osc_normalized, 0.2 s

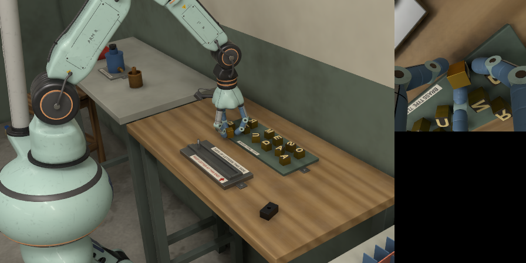R 446 -103 31, 0 0 -100, 96 29 0, 32, tips 0 -24 147, 21 12 146, -21 12 147. Base. Camera -289 -1203 756, 43 76 -48, 85 -53 -8

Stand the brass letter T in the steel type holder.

[0.000, 0.000, 0.000, 0.000, 0.000, 0.000, 0.64, 0.000, 0.037, 0.000, -0.027, -0.016, 0.005, 0.033, -0.020, -0.001, 0.000, 0.000, 0.000]
